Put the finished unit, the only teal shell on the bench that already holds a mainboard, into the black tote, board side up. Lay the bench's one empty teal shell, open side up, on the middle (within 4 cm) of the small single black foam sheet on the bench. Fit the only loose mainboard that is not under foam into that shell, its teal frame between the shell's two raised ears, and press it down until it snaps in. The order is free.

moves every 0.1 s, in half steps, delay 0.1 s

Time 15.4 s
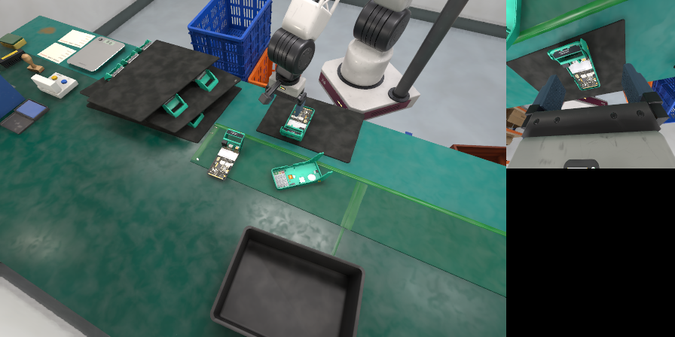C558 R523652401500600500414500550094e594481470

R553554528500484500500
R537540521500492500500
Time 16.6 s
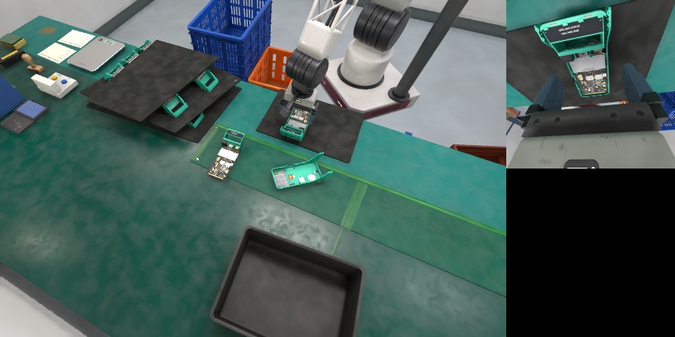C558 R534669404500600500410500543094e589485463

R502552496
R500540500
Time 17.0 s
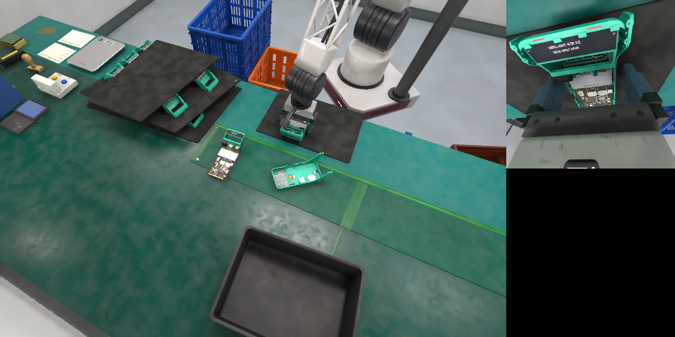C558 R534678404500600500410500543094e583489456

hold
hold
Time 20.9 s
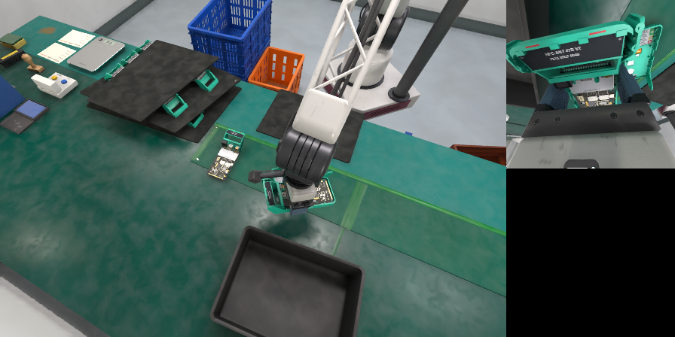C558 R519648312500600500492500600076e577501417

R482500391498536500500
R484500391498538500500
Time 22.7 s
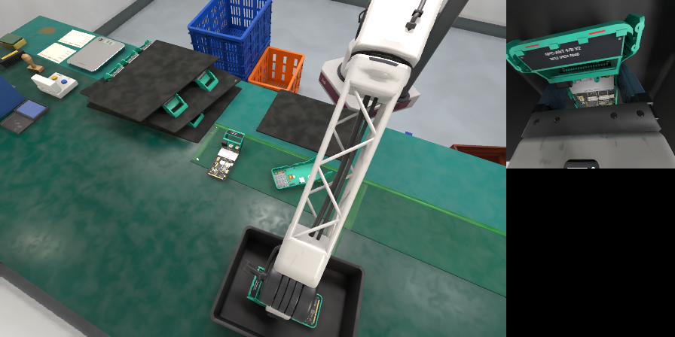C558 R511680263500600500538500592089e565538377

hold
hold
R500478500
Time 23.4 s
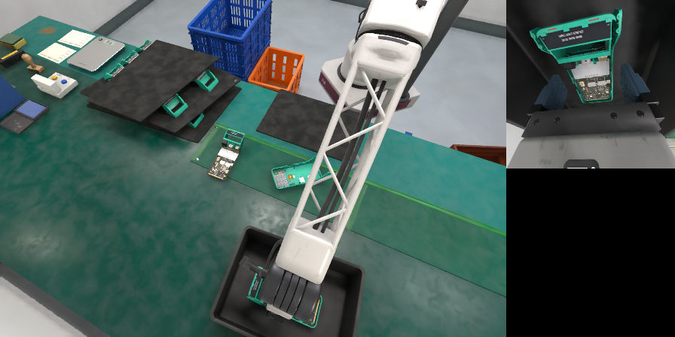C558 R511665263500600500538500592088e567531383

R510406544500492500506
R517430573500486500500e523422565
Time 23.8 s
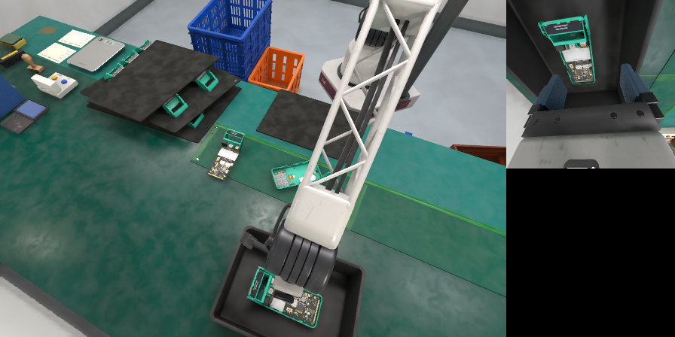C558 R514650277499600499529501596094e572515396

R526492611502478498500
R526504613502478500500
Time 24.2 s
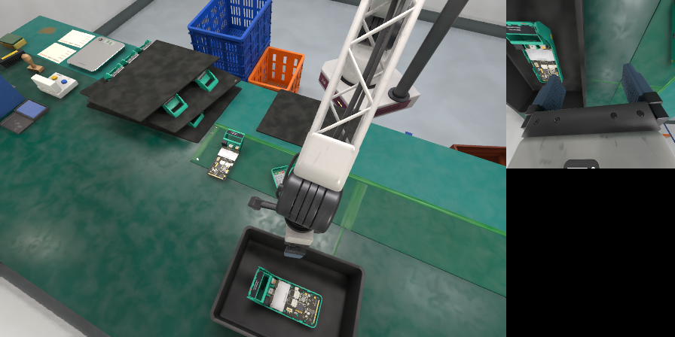C558 R520650300500600499513501599094e577504411

R526520611502478500500
R526522609502478500500
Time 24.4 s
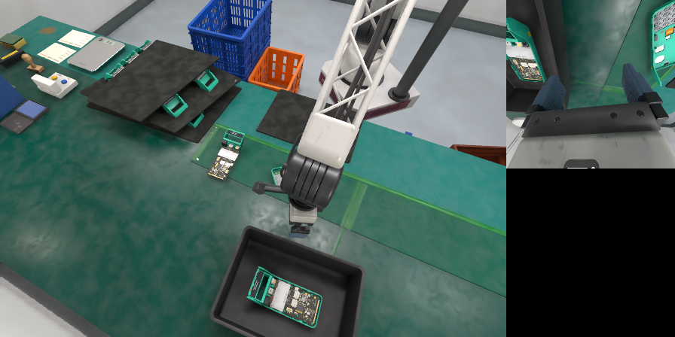C558 R523652312500600500505500600094e579500418

R526526609500478500500
R526528607500480500500
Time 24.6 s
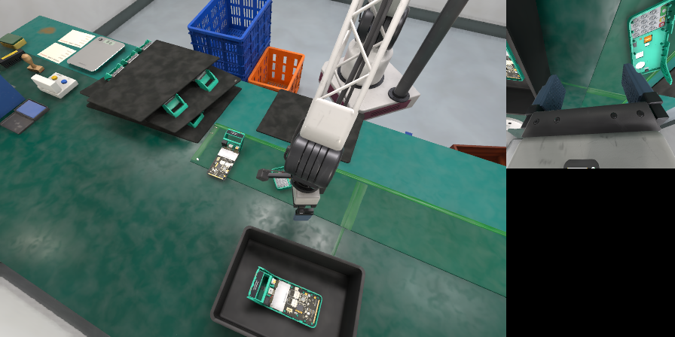C558 R526654324500600499497501600094e581497424

R526532607502480500500
R524532603502480500500
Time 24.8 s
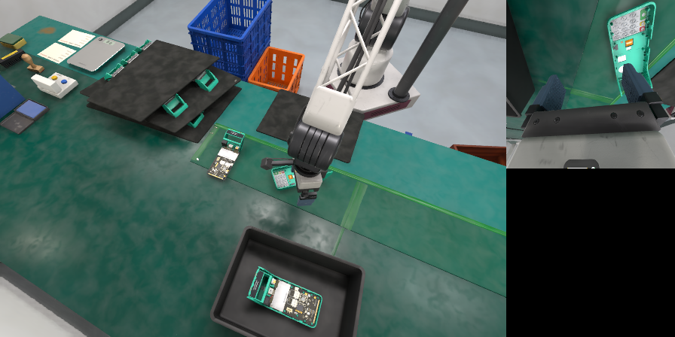C558 R529658335500600500489500599094e582495429

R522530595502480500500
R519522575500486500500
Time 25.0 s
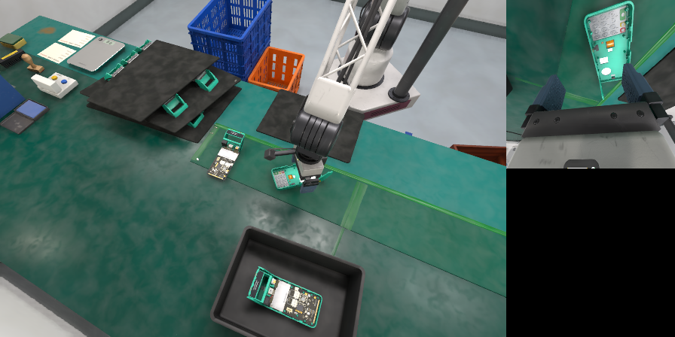C558 R531661345500600500482500598094e584493434

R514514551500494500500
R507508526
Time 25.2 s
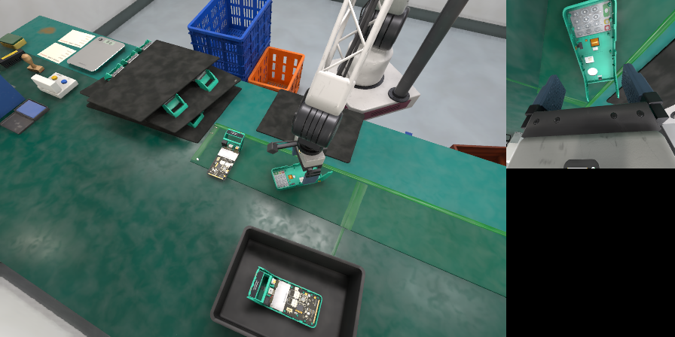C558 R533662351499600499479500598094e585492437

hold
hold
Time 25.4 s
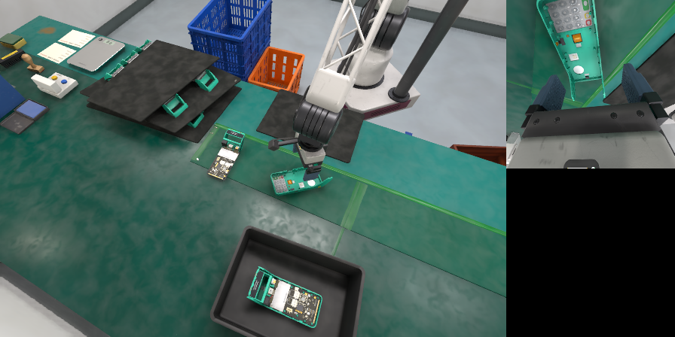C558 R533663352500600500479500598094e585492437

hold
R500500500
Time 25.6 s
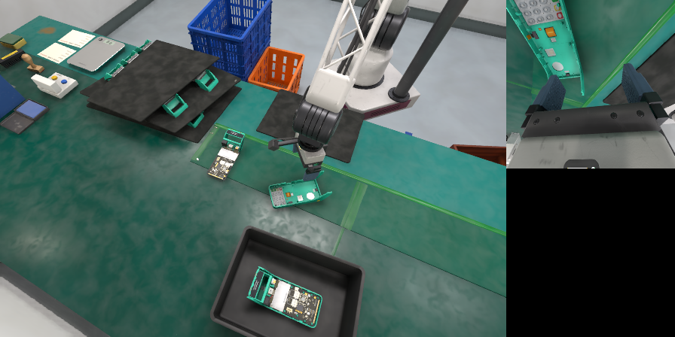C558 R533663352500600500479500598094e585492437

R498500498
R495502478
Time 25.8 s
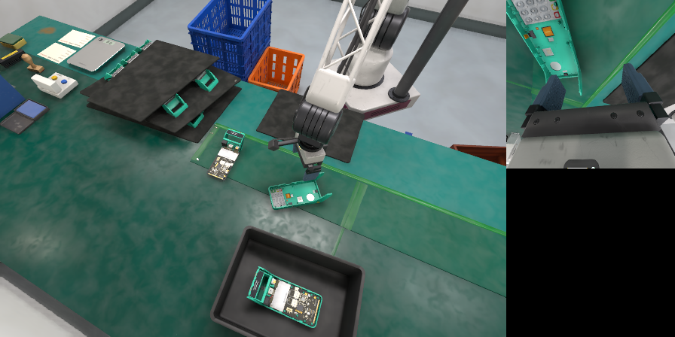C558 R533663352500600500479500598094e584492437

R492506454500502500500
R489520432500504498500
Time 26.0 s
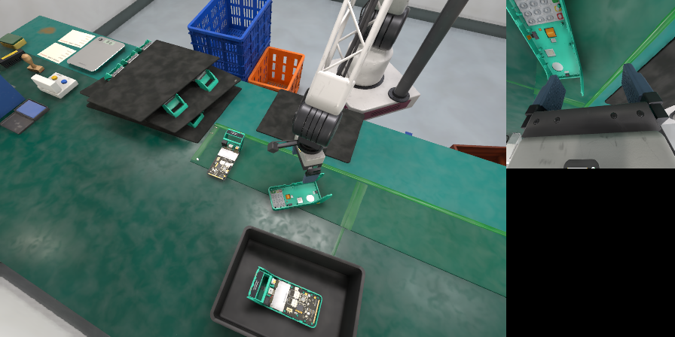C558 R532664348500600500480500598094e583493434

R489538422500506500500
R494560448
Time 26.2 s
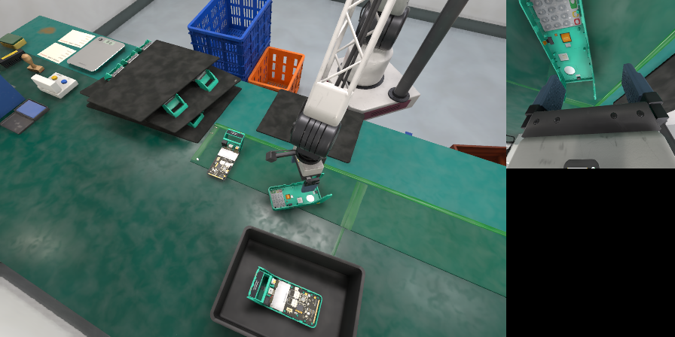C558 R531667339500600500482500598094e581497427

R497568480500502500500
R498558498
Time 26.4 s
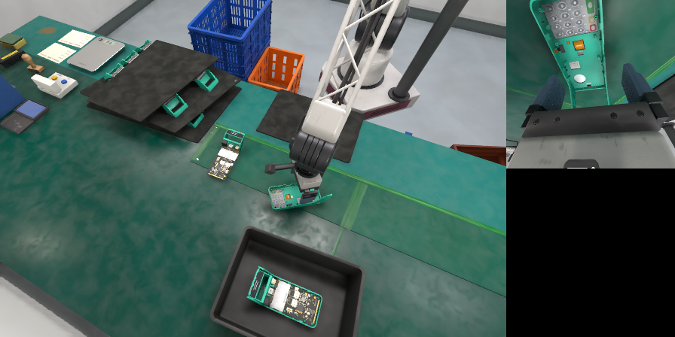C558 R530674337500600500483500598094e578502421

R500540500
R500530502500500500460
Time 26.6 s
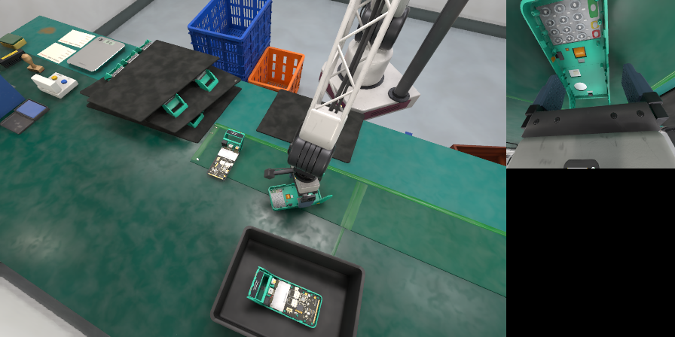C558 R530676336501600498483502598094e577503420

R500528506504500502460
R500526510506502504460
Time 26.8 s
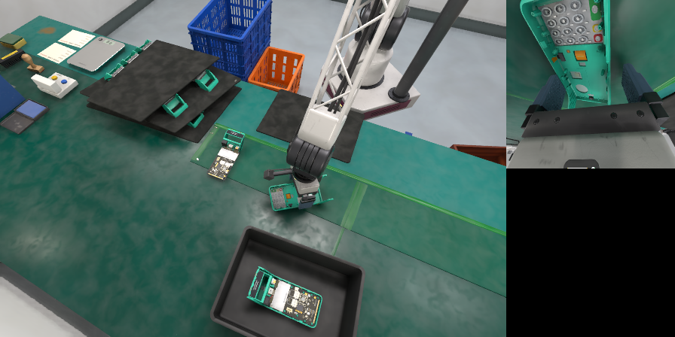C558 R530677336502600496482504598094e577503420

R500524510508502504500
R500526512510502504460
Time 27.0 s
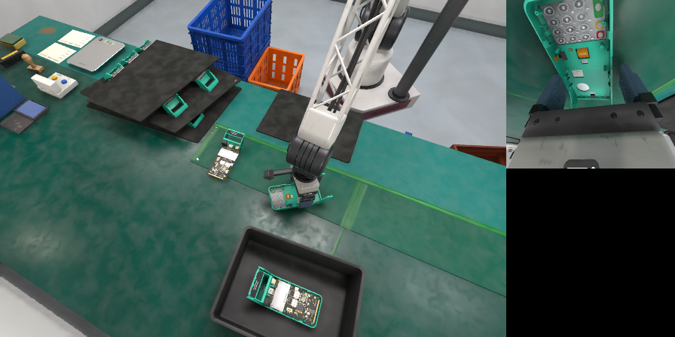C558 R530677335502600495483505598074e577503420

R501526514512500504460
R500526512512500504460
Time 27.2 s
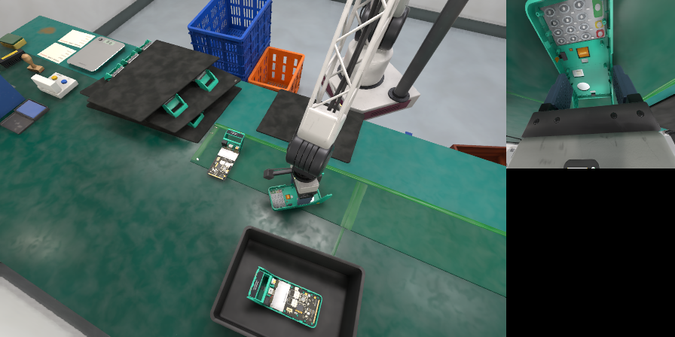C558 R530677336502600496483505598065e577503420

R500526510510500504460
R500510504506498504460
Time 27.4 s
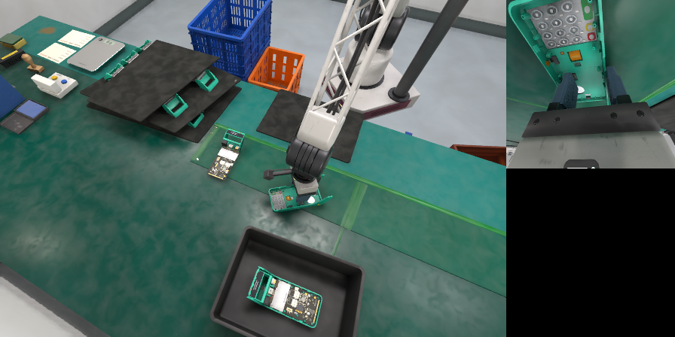C558 R530680337501600499483501599038e576504418

R500500500502498502462
hold
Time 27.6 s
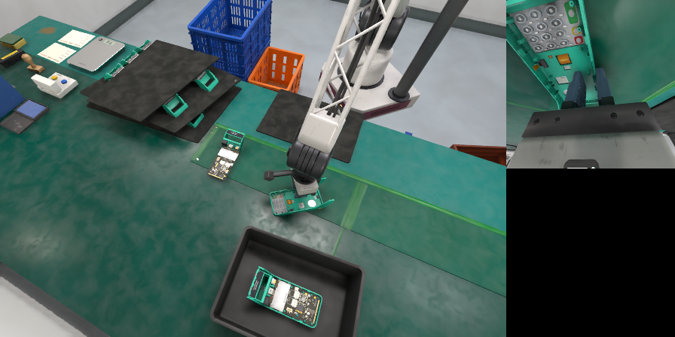C558 R530680337500600499483501598012e576504418

hold
R500496500
R500480500
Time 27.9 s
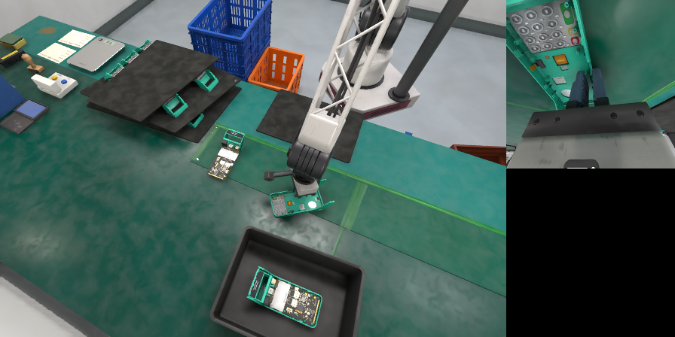C558 R530680337500600499482501598011e576504418

R500460500
R500452500
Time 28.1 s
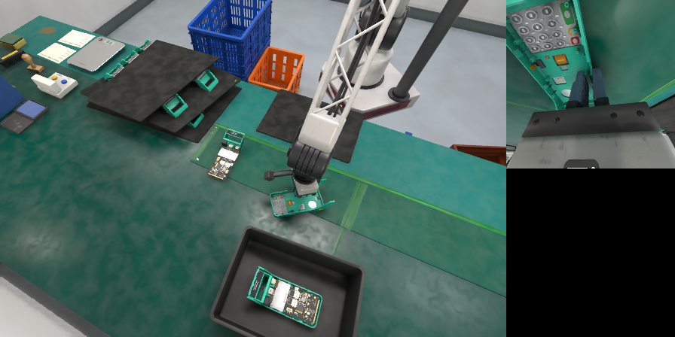C558 R530677337500600500483500598011e577502420

R500456500
R500472500
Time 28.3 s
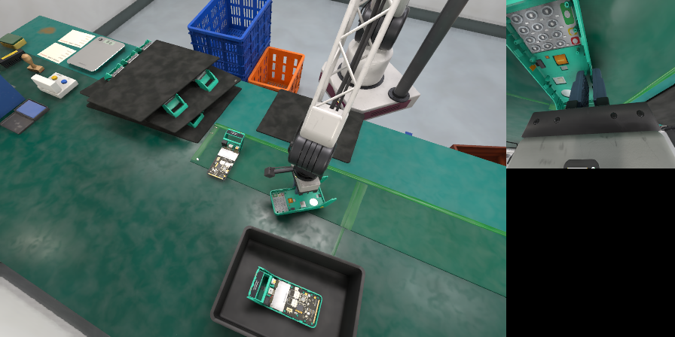C558 R530672337500600500483500598011e579500423

R500488500
hold
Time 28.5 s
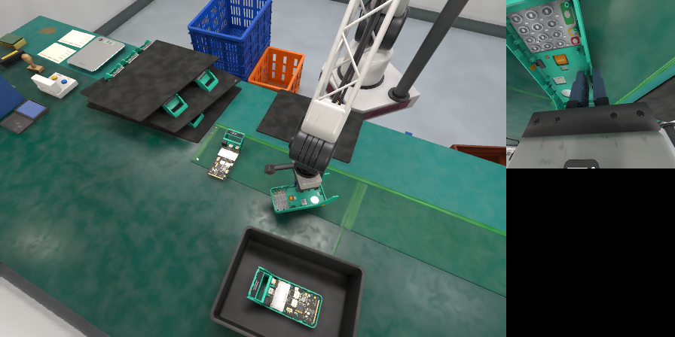C558 R530670337500600500483500598011e579499424

hold
R503500520500498500500
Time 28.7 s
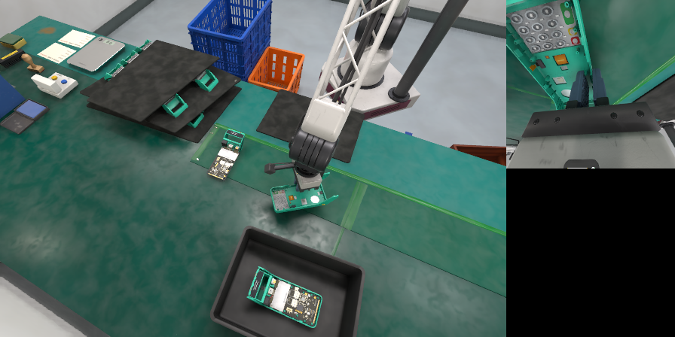C558 R530670337500600500483500598011e579499424

R508498544500494500500
R513496568500486500500
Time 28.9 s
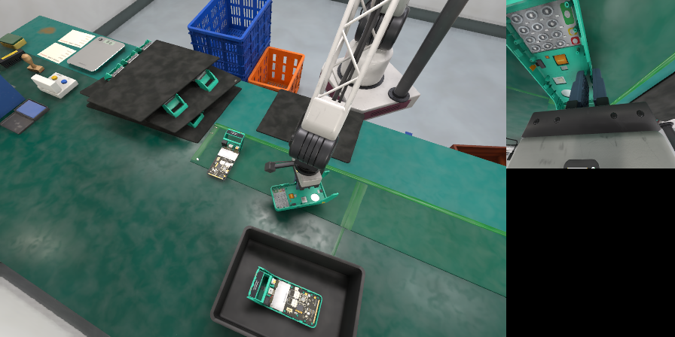C558 R531670341500600500481500598011e580498427

R515494585500480500500
R518496599500476500500
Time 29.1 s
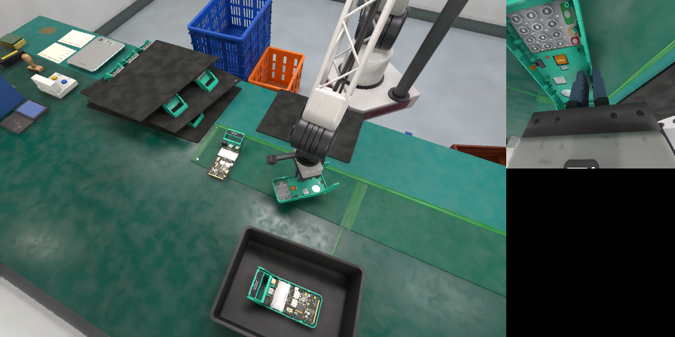C558 R533669350500600500474500596011e582495432

R518496603500474500500e516468559
R520494605502474500500
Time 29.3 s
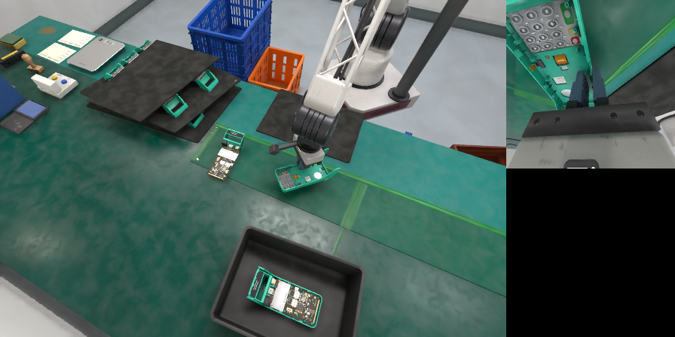C558 R535669361500600499464501593011e584492439

R520494603502474500500
R518496603500474500500
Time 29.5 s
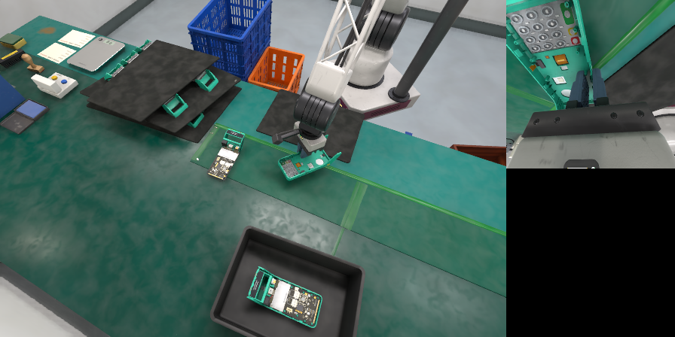C558 R537668372500600500456500590011e586489445

R518496605500472500500
R518496605500474500500
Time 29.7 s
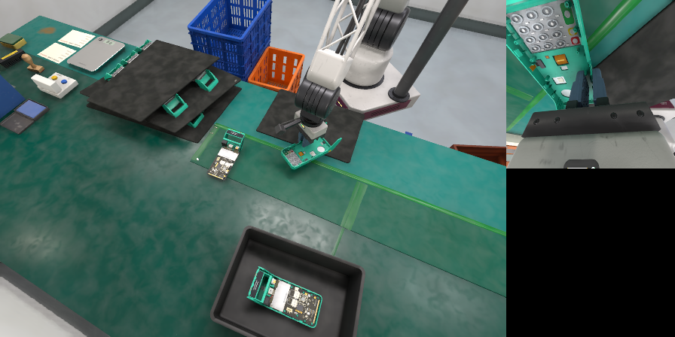C558 R539668383500600499447501585011e589487452

R520496603502474500500
R520502603502474500500
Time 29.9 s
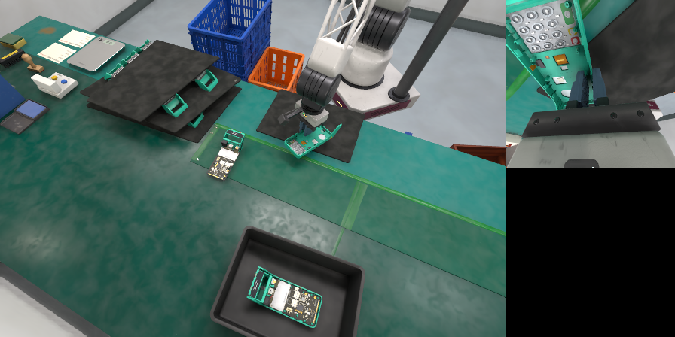C558 R541668394500600500439500579011e592485459

R520508601500474500500
R518520595500478500500
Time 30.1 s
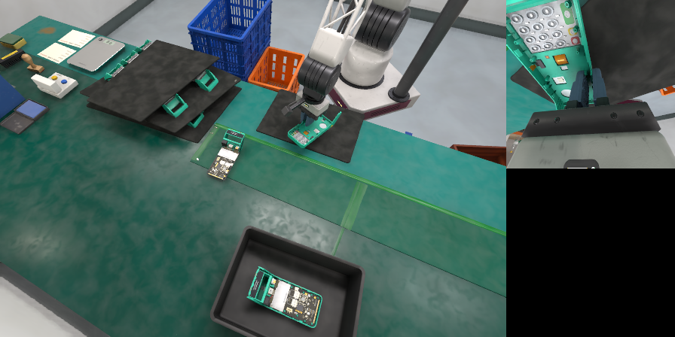C558 R543669405500600499432501573011e594483465

R513530582502484500500
R510536554502490500500
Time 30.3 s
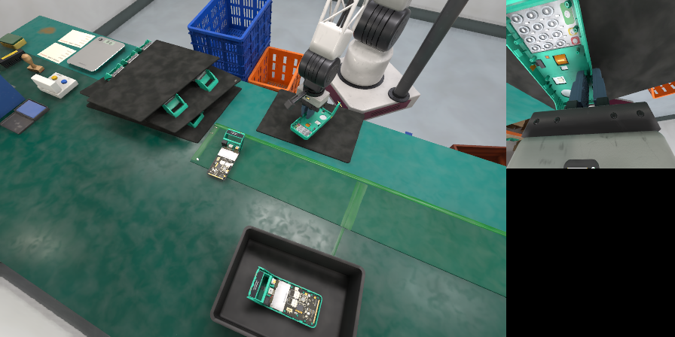C558 R545672414500600500427500568011e594483468

R505536526
R502532510
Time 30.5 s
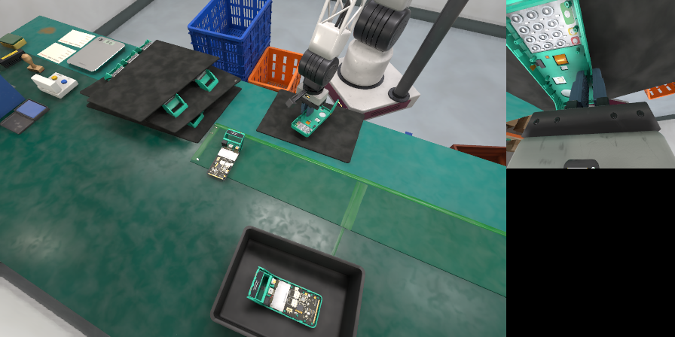C558 R545676417500600500426500567011e592485466

R500524502500500500513
R500514500
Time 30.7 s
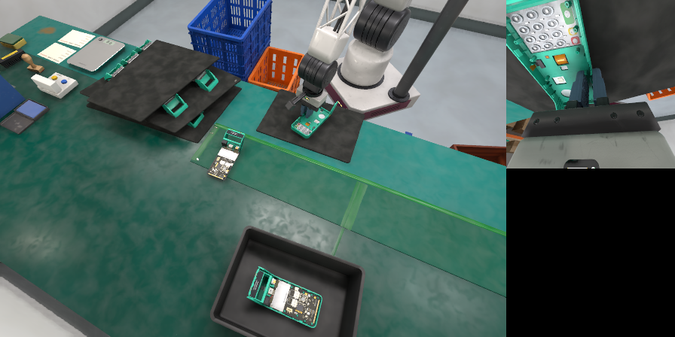C558 R545678418500600500426500567011e590486464

hold
hold
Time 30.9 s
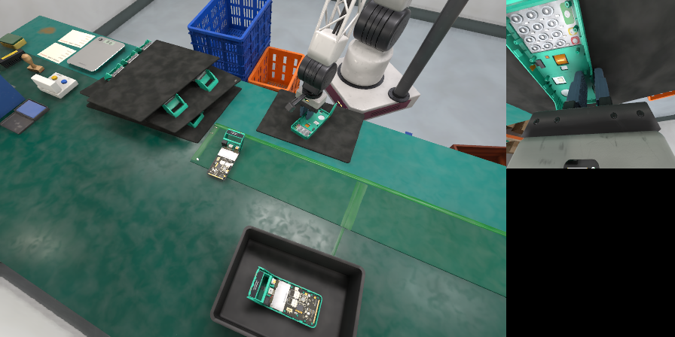C558 R545679418500600500426500567024e589486464

hold
hold
R500480500
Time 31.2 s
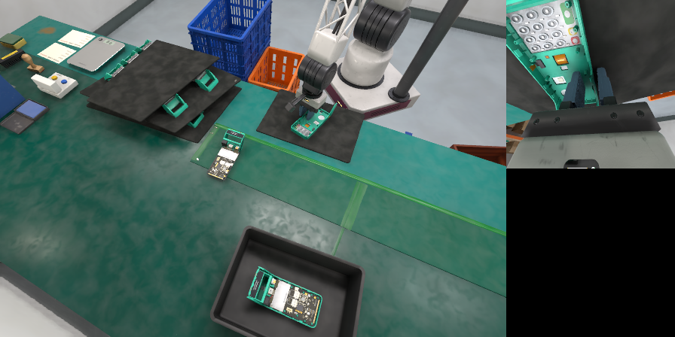C558 R545679418500600500426500567024e589486464

R498456500500500500540
R492432496500500500540
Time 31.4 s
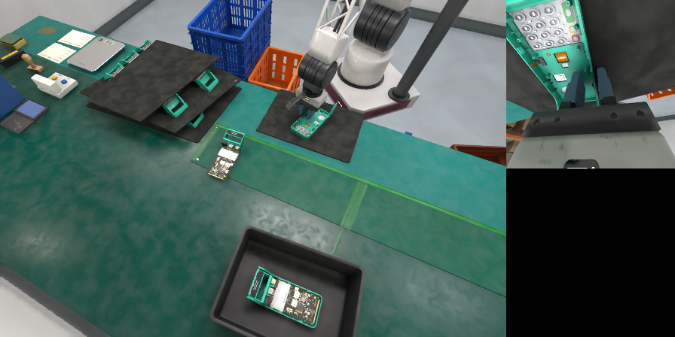C558 R545675418500600500426500567024e593484467

R484420491500500500540
R457428476500496500540
